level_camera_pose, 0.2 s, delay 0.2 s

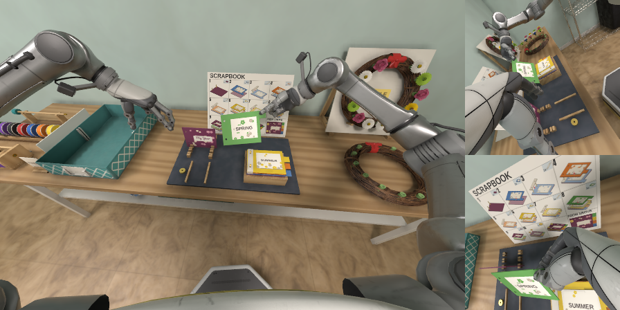R 115 336 515, -85 48 -24, 14 63 76, 0, tips 17 43 134, 18 56 135, 7 49 68, -11 47 60. L -266 321 412, 0 100 0, -100 0 -8, 104, tips 9 10 133, 25 -113 135, 7 -112 135, -11 -44 71. Base. Head -3 48. Camera 569, 0 75 67, 100 0 0
R529584379415548476514563576000t500500500i500500500m500500500r500500500 L434580353500600500400500492104t500500500i500500500m500500500r500500500 B500500500 E500500

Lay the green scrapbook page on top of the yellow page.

R544593370414530459515592536000t503520491i504481492m500500501 Lm500500501
